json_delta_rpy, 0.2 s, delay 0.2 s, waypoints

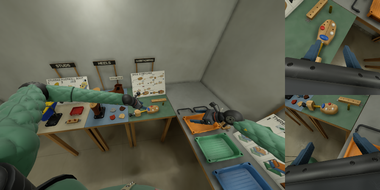R 618 -315 240, 44 63 -64, 82 -57 0, 104. L 728 82 173, 44 -57 -70, -79 -61 0, 60. Base. Camera 145 9 824, 74 11 -66, 14 -99 0

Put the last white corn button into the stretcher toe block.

{"done": true}
